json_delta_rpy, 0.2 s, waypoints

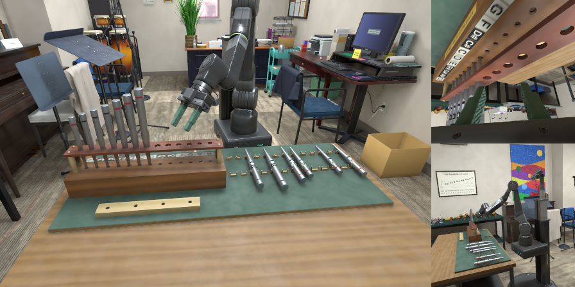R 480 -365 210, 44 -58 -69, 80 60 0, 50. Base. Camera 1214 -416 541, -85 19 -48, 22 98 0

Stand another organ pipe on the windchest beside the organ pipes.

{"arm": {"position": {"x": 4.4, "y": 29.3, "z": -5.2}, "rotation": {"roll": 5.8, "pitch": 4.6, "yaw": 4.0}}, "base": {"forward": 0.0, "left": -0.2, "turn_left": 0.0}}
